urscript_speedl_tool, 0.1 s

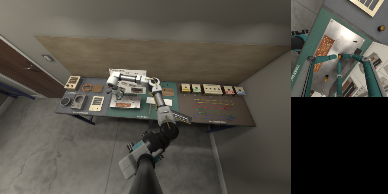R -288 969 498, 0 100 0, 5 0 100, 24, tips 0 -18 199, 16 10 199, -16 9 199. Base. Head -35 62. Camera 1080, 0 89 46, 100 0 0

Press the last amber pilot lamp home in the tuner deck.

speedl(in_tool([0.000, 0.000, 0.000, 0.00, 0.00, 0.00]), a=5)
rq_move(220)
set_thumb([0.000, 0.000, 0.000])
set_index([0.000, 0.000, 0.000])
set_middle([0.000, 0.000, 0.000])
set_base([0.000, 0.000, 0.00])
set_head([0.00, 0.00])
